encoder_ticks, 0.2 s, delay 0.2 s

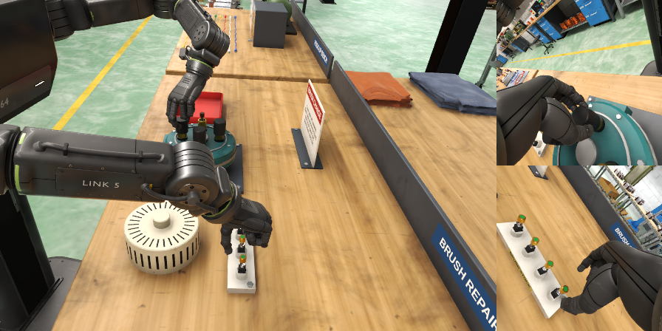R joints 96 38 -110 65 111 -42 -16, 675 -216 973, 0 0 -100, 81 58 0, 30, tips 13 10 105, 12 69 105, 5 37 62, -9 33 56, -18 33 50. L joints 102 45 -106 101 131 -63 -67, 452 102 1013, 0 0 -100, 36 93 0, 22, tips 13 -21 104, 21 -55 105, 5 -56 105, -8 -34 53, -18 -33 48. Torso joints 728. Base. Camera 731 -655 1435, -12 82 -56, 98 19 7
3146,2480,798,2787,3312,1574,1867,30,13,10,105,12,69,105,5,37,62,-9,33,56,-18,33,50,3210,2557,846,3199,3540,1327,1282,22,13,-21,104,21,-55,105,5,-56,105,-8,-34,53,-18,-33,48,728,0,0,2048

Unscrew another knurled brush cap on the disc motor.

3144,2479,799,2784,3313,1573,1865,31,12,10,105,12,70,105,5,37,62,-9,33,56,-18,33,49,3239,2596,816,3265,3482,1433,1457,7,17,-56,88,17,-35,97,4,-38,97,-8,-34,51,-17,-33,46,728,0,0,2048
